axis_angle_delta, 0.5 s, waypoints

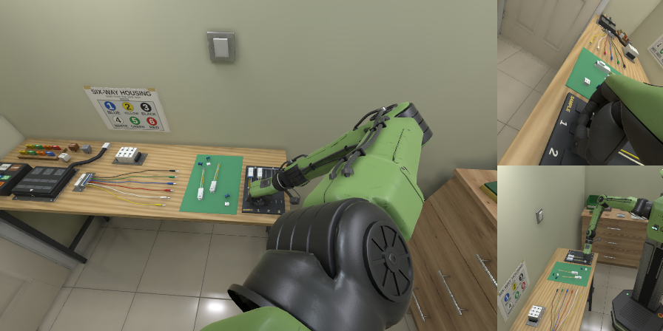R 306 -426 807, 6 4 -100, 89 45 8, 0, tips 17 40 106, 19 51 108, 7 43 69, -10 40 62. Head -55 48. Camera 95 -65 1491, 38 -55 -74, -82 -57 0

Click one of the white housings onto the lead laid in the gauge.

position: 0.5 -1.0 -0.1; rotation: -0.44 -0.68 -0.58 2.7; thumb: 0.4 2.0 -1.4; index: 0.4 -1.7 -1.4; middle: 0.0 0.1 -0.3; ring: 0.0 0.1 -0.3
